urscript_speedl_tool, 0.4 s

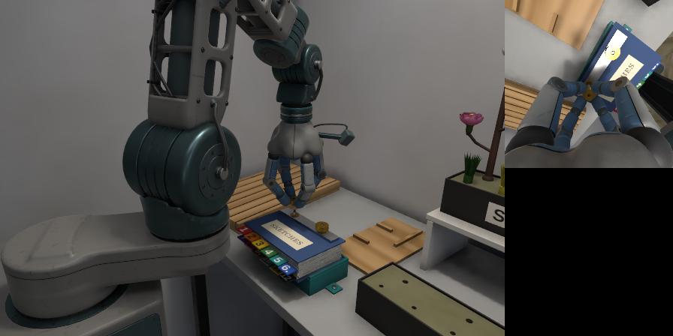R 78 343 711, 0 100 0, -94 0 -34, 19, tips 0 -18 157, 19 0 157, 0 20 157, -19 0 157. Base. Camera 471, -1 37 93, 100 2 0

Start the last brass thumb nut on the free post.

speedl(in_tool([-0.001, 0.000, 0.021, -0.01, -0.02, 0.00]), a=5)
rq_move(249)
set_thumb([0.000, 0.000, 0.000])
set_index([0.000, 0.000, 0.000])
set_middle([0.000, 0.000, 0.000])
set_ring([0.000, 0.000, 0.000])
set_base([0.000, 0.000, 0.000])
